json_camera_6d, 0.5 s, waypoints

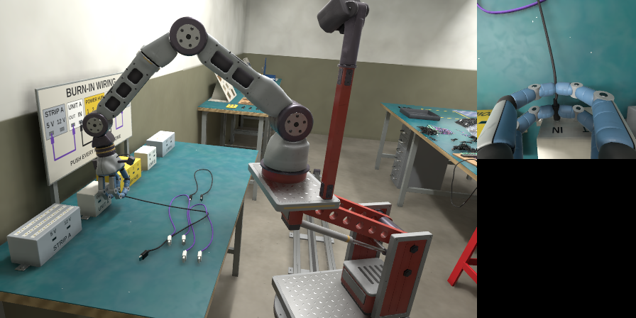R -395 125 1140, 14 94 31, -16 33 -93, 0, tips 18 -7 132, 18 6 133, -18 9 129, -18 -11 130. Base. Camera 570, 6 -94 -34
{"arm": {"position": [-0.395, 0.125, 1.140], "rotation": [0.977, -0.079, -0.200, -0.163, 0.333, -0.929], "gripper": 0.000, "thumb": [0.018, -0.007, 0.132], "index": [0.018, 0.006, 0.133], "middle": [-0.018, 0.009, 0.129], "ring": [-0.018, -0.011, 0.130]}, "base": [0.000, 0.000, 0.000]}

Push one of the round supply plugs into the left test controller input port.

{"arm": {"position": [-0.397, 0.123, 1.141], "rotation": [0.978, -0.078, -0.196, -0.160, 0.332, -0.930], "gripper": 0.000, "thumb": [0.018, 0.013, 0.115], "index": [0.018, -0.024, 0.107], "middle": [-0.018, -0.014, 0.111], "ring": [-0.018, 0.015, 0.111]}, "base": [0.000, 0.000, 0.000]}
